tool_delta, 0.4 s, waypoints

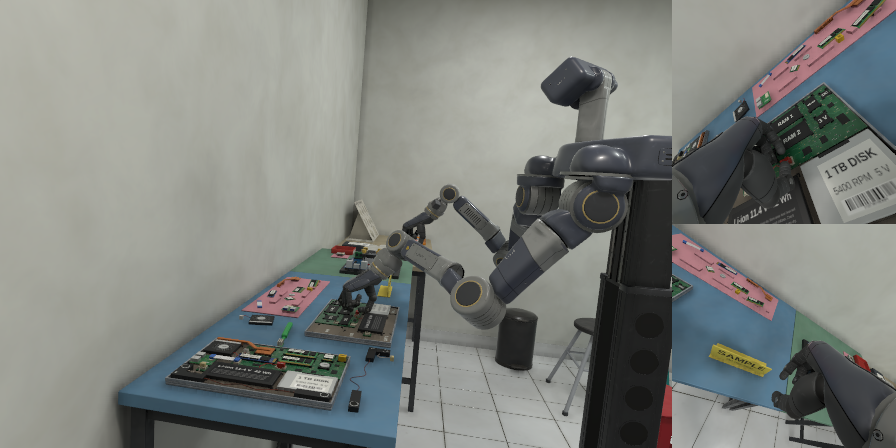R 288 251 1608, 0 100 -1, -93 0 37, 9, tips 15 29 124, 15 64 125, 7 43 74, -10 40 66, -22 39 59. L 81 388 1239, 0 100 0, 99 0 -16, 3, tips 17 -34 106, 18 -61 108, 7 -43 74, -10 -39 64, -21 -38 58. Base. Camera 404, 1 11 99, 100 -7 0

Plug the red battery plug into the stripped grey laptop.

R500500500500500500501t500500500i500500500m500499499r500500500l500501499 L500499477500500500501t500500501i500499500m500499501r500499502l500499501 B500500500
